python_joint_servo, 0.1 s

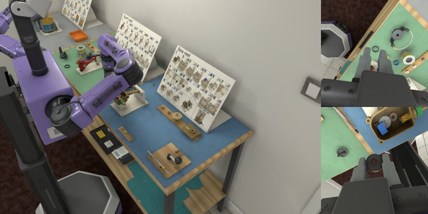R joints 114 3 80 94 -32 -93 128, 359 110 176, -11 5 -99, -24 -97 -2, 31. L joints 78 128 117 90 -31 -136 139, 166 696 256, 0 0 -100, 84 54 0, 17. Torso joints 720. Base. Camera -10 -1050 1043, 38 64 -67, 86 -51 0
right.servo_j([1.982, 0.045, 1.393, 1.640, -0.567, -1.623, 2.227])
right.gripper.move(0.031)
left.servo_j([1.360, 2.232, 2.037, 1.578, -0.539, -2.374, 2.434])
left.gripper.move(0.017)
torso.move(0.720)
base.move(0.000, 0.000, 0.000)

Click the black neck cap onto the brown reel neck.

right.servo_j([1.950, 0.314, 1.335, 1.771, -0.489, -1.510, 2.353])
right.gripper.move(0.000)
left.servo_j([1.362, 2.233, 2.036, 1.580, -0.541, -2.374, 2.434])
